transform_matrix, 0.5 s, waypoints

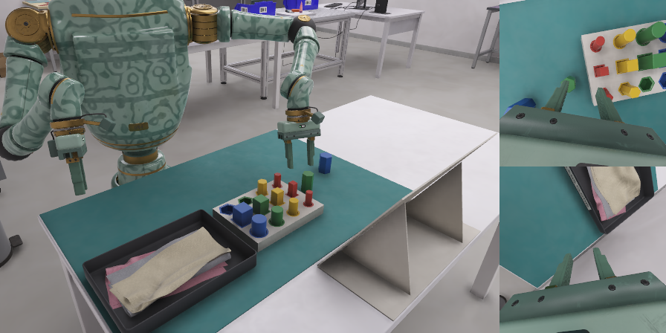R 496 -158 906, 34 0 -94, 94 0 34, 39. L 470 411 854, 28 -1 -96, -5 -100 0, 52. Base. Camera 1296 -50 1367, -82 30 -49, 34 94 1
right matrix: 0.002 0.941 0.338 0.496 1.000 -0.003 0.003 -0.158 0.004 0.338 -0.941 0.906; gripper: 0.039
left matrix: 0.958 -0.046 0.284 0.470 -0.045 -0.999 -0.011 0.411 0.284 -0.003 -0.959 0.854; gripper: 0.052
base: 0.000 0.000 0.000

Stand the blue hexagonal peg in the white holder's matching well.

right matrix: 0.002 0.941 0.338 0.496 1.000 -0.003 0.003 -0.158 0.003 0.338 -0.941 0.906
left matrix: 0.910 -0.327 0.255 0.406 -0.315 -0.945 -0.087 0.519 0.270 -0.001 -0.963 0.850; gripper: 0.056
